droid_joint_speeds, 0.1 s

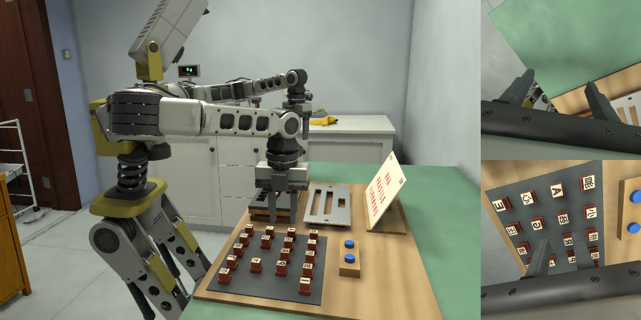R joints 109 57 -115 101 -82 80 -44, 448 -289 101, 0 0 -100, 100 -8 0, 33. L joints 86 60 -75 96 89 -102 80, 455 323 153, 0 0 -100, 70 -71 0, 80. Torso joints 377. Base. Camera 505 -1027 448, -19 94 -28, 98 18 -5

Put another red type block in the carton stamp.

[-0.07, 0.08, -0.21, -0.20, -0.05, -0.22, -0.30, 0.70, 0.00, 0.00, 0.00, 0.01, 0.00, 0.00, 0.01, 0.27, -0.001, 0.000, 0.000, 0.00]
